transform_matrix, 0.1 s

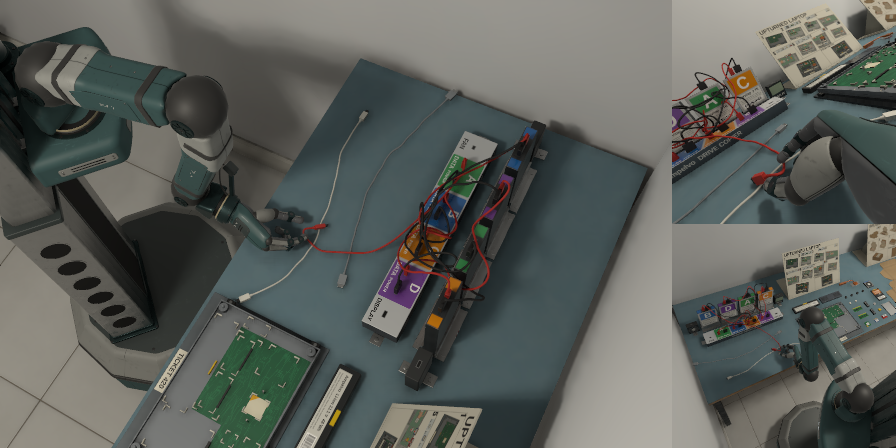R 400 -285 29, 90 -7 -42, -10 -99 -4, 12, tips 15 27 124, 15 66 126, 6 44 75. Base. Camera 342 -997 1431, 8 44 -89, 94 -33 -7
matrix: 0.414 -0.097 0.905 0.400 -0.074 -0.995 -0.073 -0.285 0.907 -0.037 -0.419 0.029; gripper: 0.012; thumb: 0.015 0.027 0.124; index: 0.015 0.066 0.126; middle: 0.006 0.044 0.075
base: 0.000 0.000 0.000

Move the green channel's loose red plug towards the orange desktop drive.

matrix: 0.407 -0.075 0.911 0.416 -0.072 -0.996 -0.050 -0.286 0.911 -0.045 -0.410 0.025; gripper: 0.010; thumb: 0.016 0.029 0.124; index: 0.015 0.064 0.126; middle: 0.006 0.043 0.074
